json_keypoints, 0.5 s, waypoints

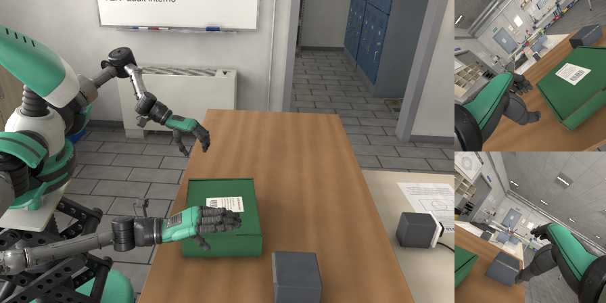R 591 -344 993, 81 7 -58, 59 -5 81, 96, tips 15 -12 123, 21 106 124, 4 106 126, -13 107 122, -28 104 102. L 525 75 983, 34 -9 -94, -90 24 -35, 54, tips 15 -12 124, 21 -81 125, 4 -81 126, -12 -82 122, -28 -85 109. Base. Camera 561 -1020 1597, 6 87 -49, 100 -6 1
{"right": {"points": [493.5, -353.0, 1063.1, 556.8, -341.7, 946.4, 624.7, -347.1, 1040.3], "thumb": [14.9, -12.4, 122.9], "index": [21.1, 105.9, 124.1], "middle": [4.0, 106.5, 125.7], "ring": [-12.7, 106.8, 121.8], "little": [-28.2, 104.5, 102.2]}, "left": {"points": [484.7, 85.8, 1095.5, 491.9, 84.0, 970.1, 558.8, 65.9, 996.1], "thumb": [14.6, -12.3, 124.4], "index": [21.2, -81.3, 125.3], "middle": [3.6, -81.4, 125.5], "ring": [-12.2, -82.1, 121.5], "little": [-27.7, -84.9, 109.2]}, "base": [0.0, 0.0, 0.000]}

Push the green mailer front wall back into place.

{"right": {"points": [493.6, -353.0, 1063.2, 556.9, -341.7, 946.4, 624.7, -347.1, 1040.3], "thumb": [14.9, -12.4, 123.1], "index": [21.0, 105.2, 124.5], "middle": [4.1, 106.7, 125.7], "ring": [-12.6, 106.7, 121.9], "little": [-27.6, 104.8, 102.2]}, "left": {"points": [526.3, 139.0, 1112.6, 527.5, 139.2, 985.0, 605.7, 116.4, 1015.3], "thumb": [14.6, -4.1, 124.4], "index": [21.2, -89.6, 125.3], "middle": [3.6, -89.3, 125.6], "ring": [-12.2, -90.0, 121.6], "little": [-27.7, -90.3, 108.9]}, "base": [0.1, 0.0, 0.000]}
